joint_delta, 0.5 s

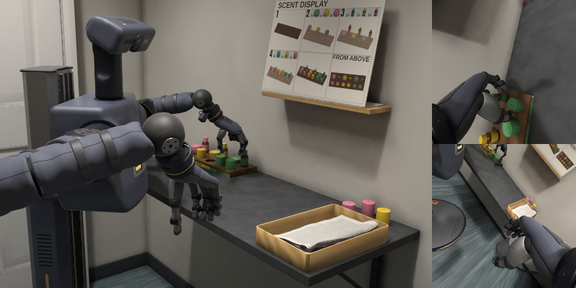R joints 84 105 -63 131 128 -75 -39, 304 -323 973, 0 0 -100, 39 92 0, 62, tips 15 9 125, 21 85 125, 4 85 126, -13 86 122, -27 88 109. L joints 106 121 -95 128 74 -66 1, 335 528 897, 2 24 -97, -100 5 0, 52, tips 15 -13 124, 24 -80 125, 7 -80 125, -10 -40 66, -21 -39 60. Torso joints 569. Base. Camera 436 -1190 1342, -9 97 -24, 100 9 1

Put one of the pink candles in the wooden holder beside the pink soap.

R500500500500500500500501t500500500i500500500m500500500r500500500l500500500 L486408490516474505576501t500501500i500500500m500499500r500500500l499500500 B500500500
